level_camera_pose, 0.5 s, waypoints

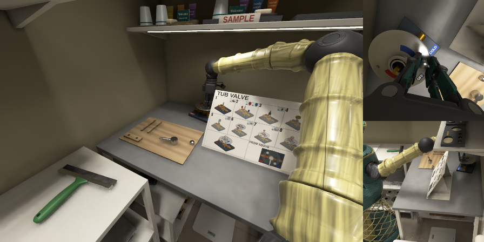R 178 375 824, 0 100 0, -33 0 -94, 21. Base. Head -30 31. Camera 494, 0 52 86, 100 0 0
R544594456500600500467500406021 B500500500 E500500

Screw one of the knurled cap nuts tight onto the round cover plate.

R544594456500600500467500406036 B500500499 E501500
